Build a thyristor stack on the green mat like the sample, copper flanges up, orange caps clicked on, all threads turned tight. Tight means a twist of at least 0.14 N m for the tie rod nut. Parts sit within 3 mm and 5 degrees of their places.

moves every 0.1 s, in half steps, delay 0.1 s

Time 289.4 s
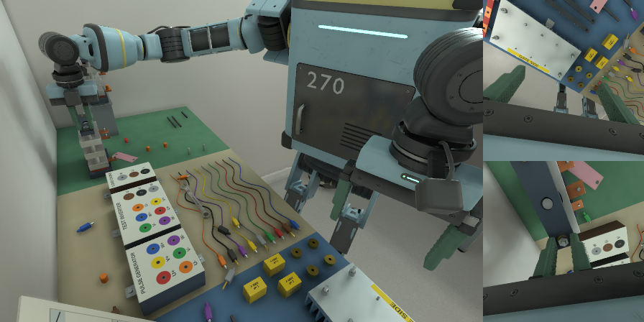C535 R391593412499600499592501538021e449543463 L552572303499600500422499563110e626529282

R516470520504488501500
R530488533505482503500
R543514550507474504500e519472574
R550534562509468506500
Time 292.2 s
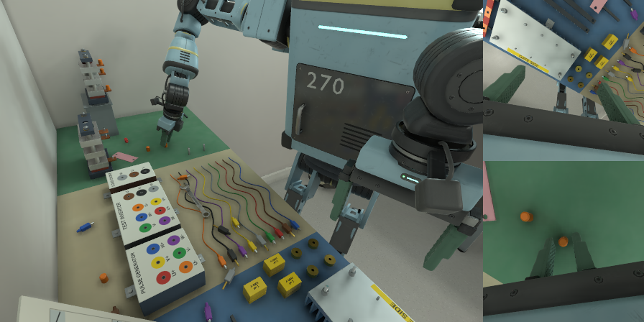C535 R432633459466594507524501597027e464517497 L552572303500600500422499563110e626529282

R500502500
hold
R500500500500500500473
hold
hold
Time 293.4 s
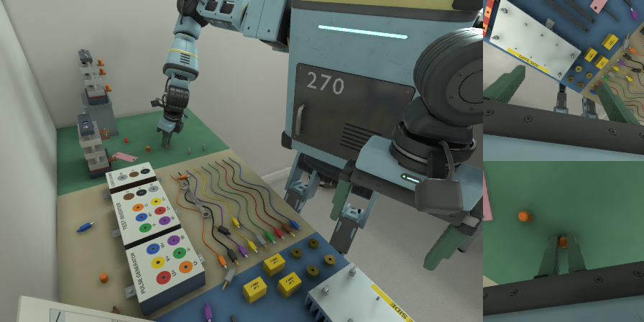C535 R431634459466594507524501597012e463518496 L552572303500600500422499563110e626529282

R479450473500480500500
R467454454500470500500
R454466439500466500500
R445476431500464500500
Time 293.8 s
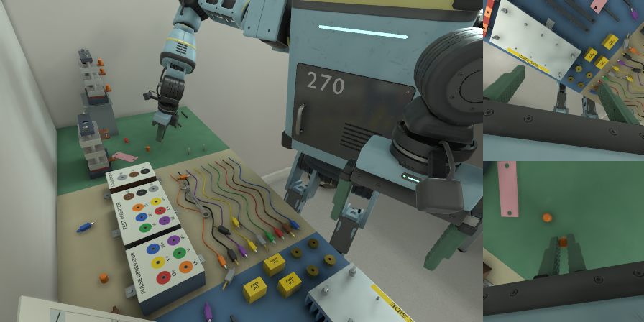C535 R427624454465594502509501600012e465512497 L552572303499600500422499563110e626529282

R444486427500462500500
R444490425500462500500
R446492427500462500500
R444492427500462502500
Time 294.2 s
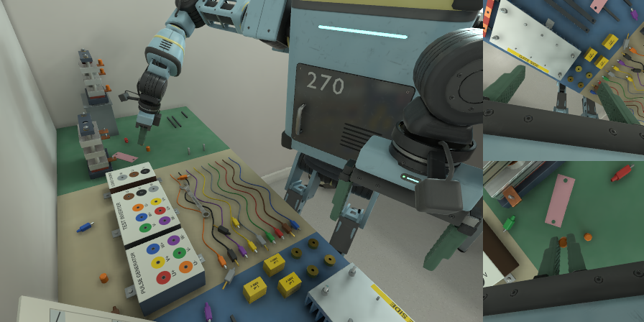C535 R415620438466594493482501598012e462519495 L552572303500600500422499563110e626529282

R448492428500464502500
R451492432500466502500
R462494449500472500500
R475498466500482500500
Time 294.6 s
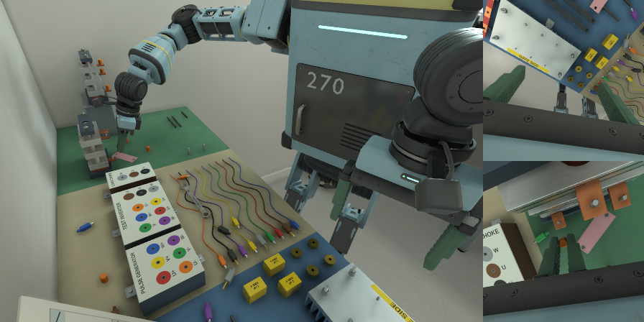C535 R403618422469594483456501590012e458532489 L552572303500600500422499563110e626529282

R487498483500490502500
hold
hold
R500500500
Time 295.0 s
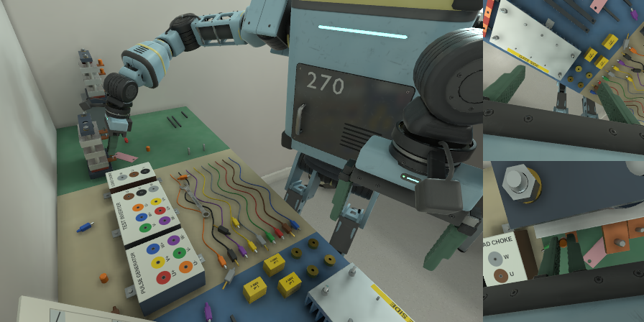C535 R400618418470593481448501585012e457536487 L552572303500600500422499563110e626529282

R500502500
R495504505
R491508512
R493508513
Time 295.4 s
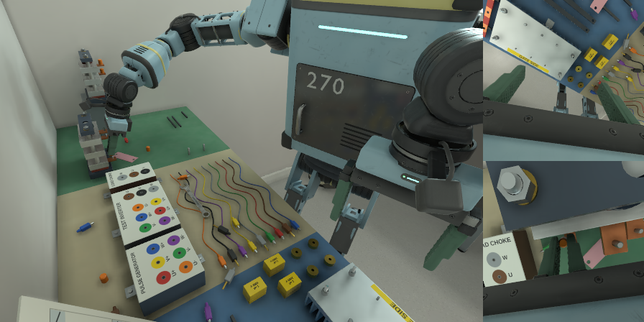C535 R399618418470593481448501585012e457536487 L552572303500600500422499563110e626529282

R494506511
R497504505
R500506502
R500510500
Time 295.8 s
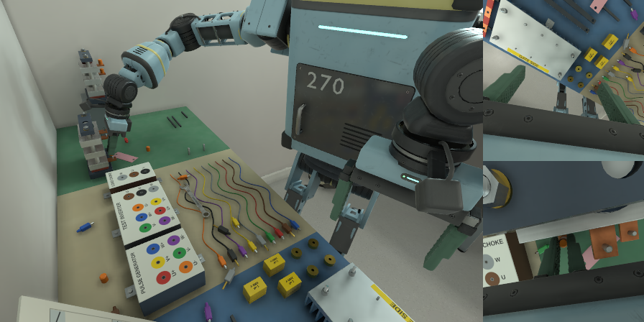C535 R398619420470593480448501585012e457536487 L552572303500600500422499563110e626529282

R500516500
R500516500
R500516500
R498506500
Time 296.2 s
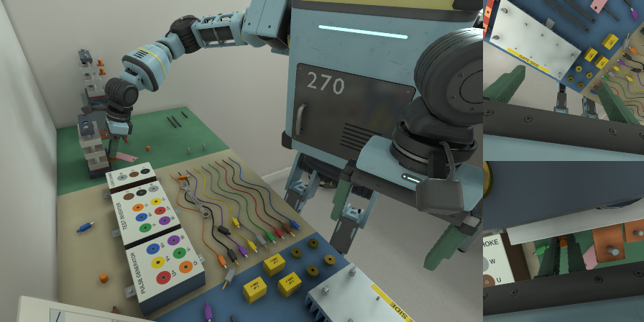C535 R398622420470593481448501585012e457538486 L552572303500600500422499563110e626529282

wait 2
R498510500
R498514498e496504491
R497520497
R497526497502500498500
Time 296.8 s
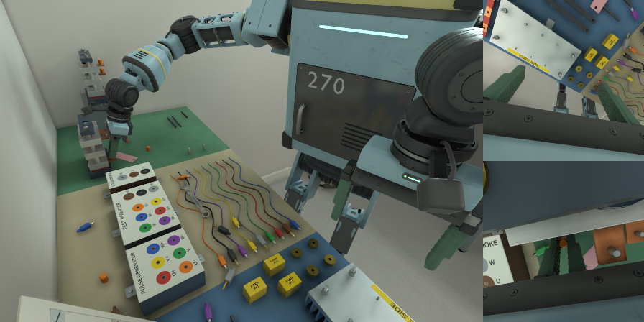C535 R398622420469593480448501585012e457538486 L552572303499600500422499563110e626529282

R496530499
R494532499500500498500
R495532497
R495530497
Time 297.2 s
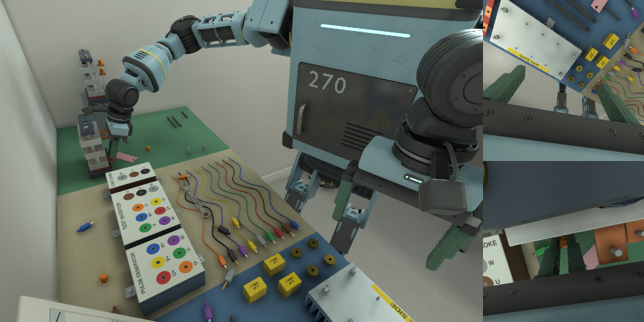C535 R398623420469593481448501586012e457538485 L553572303499600500422499563110e626529282

R497524497
R496516499
R498508500
R498502500
